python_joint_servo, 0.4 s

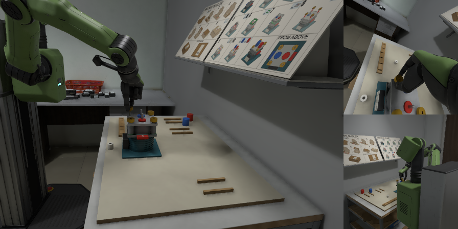R joints -27 138 89 61 84, 486 -315 982, 0 0 -100, 26 97 0, 9, tips 16 30 124, 16 63 125, 6 45 63, -10 43 55. Torso joints 531. Base. Camera 554 -1061 1193, 11 95 -30, 99 -9 7
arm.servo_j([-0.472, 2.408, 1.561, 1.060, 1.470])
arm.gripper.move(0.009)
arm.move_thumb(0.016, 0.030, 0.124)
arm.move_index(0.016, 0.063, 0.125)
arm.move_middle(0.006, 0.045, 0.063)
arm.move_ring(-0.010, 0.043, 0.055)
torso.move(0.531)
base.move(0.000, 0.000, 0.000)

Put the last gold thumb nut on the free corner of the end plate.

arm.servo_j([-0.473, 2.404, 1.561, 1.053, 1.465])
arm.gripper.move(0.000)
arm.move_thumb(0.017, 0.044, 0.120)
arm.move_index(0.017, 0.050, 0.121)
